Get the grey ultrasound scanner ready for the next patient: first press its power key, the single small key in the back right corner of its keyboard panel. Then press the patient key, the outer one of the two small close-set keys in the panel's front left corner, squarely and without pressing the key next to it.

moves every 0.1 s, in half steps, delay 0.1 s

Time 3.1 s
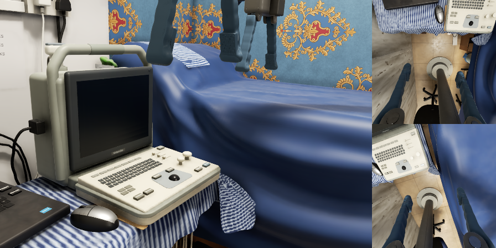C515 R545514444500600500566500575124e628461451 L507505351500600500566500575124e485441270

hold
R490508501501500503500 L496508507
R475518506501500505500 L489520519
R455534511501502510500 L479536536502498501500
R435546516504502514500 L472550553501496503475
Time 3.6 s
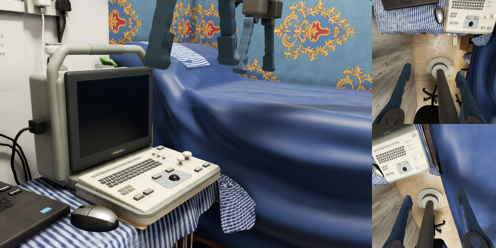C515 R542517445497600500566501575124e626463451 L505507354500600500566500575124e485442273

R417560519505502519500 L463564567502496504500
R403570524507502523500 L457576577502496504466
R394578526508502526500 L455584580502496504500
R388578525508502530500 L453590581504496505467
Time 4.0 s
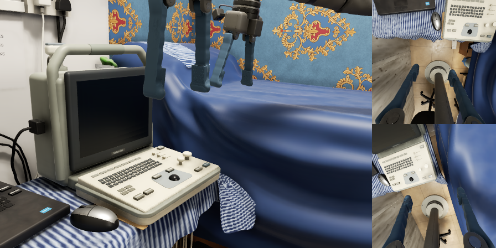C515 R526528449486599503567507574124e618473446 L498520366498600500564501577074e484448284

R387578527509502533500 L455592580504496505500
R387578527509502536500 L456596579506494506467
R386578529512502539500 L457600577506494506500
R389578528514502543500 L459602574506494506466
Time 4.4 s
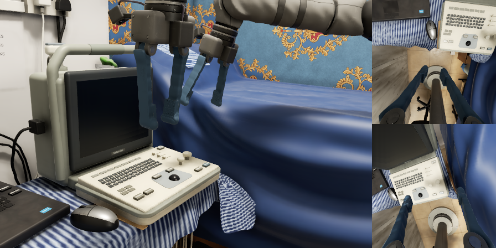C515 R507542453468595507565516574124e610484440 L490536380496600502561501579025e485457297

R392574527515502546500 L460604569506496506500
R397568526516502549500 L461606567506496506500
R407560524517500547500 L464604562506496506500
R419552520516500544500 L468598558506494506500
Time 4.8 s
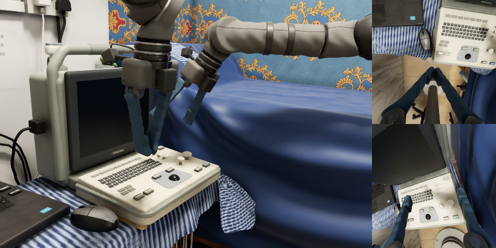C515 R491552457448585513561526575124e607492434 L484552390494600503559501581000e488465306

R433542516515500539500 L474588549
R444536516512502535500 L477576540504496505500
R455528513511502529500 L481562533
R464522509507502523500 L485548526503498502500
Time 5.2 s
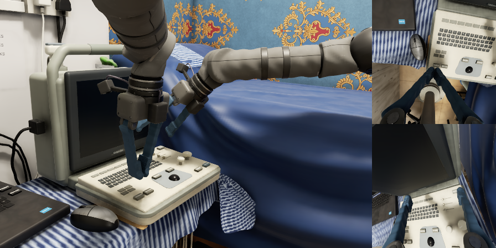C515 R479560460432571519555533577124e604499428 L480567398492600505557501582000e493475315

R475512506507500516500 L492530518503498502500
L495516509
R495502501
hold
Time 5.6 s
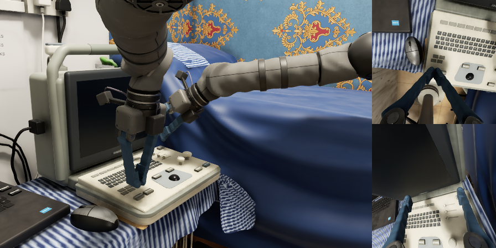C515 R475562461426564521552534578124e602502424 L478572401491599506556500583000e496480319

hold
hold
R499504502500502500500
R496510502501502503500
R494514503
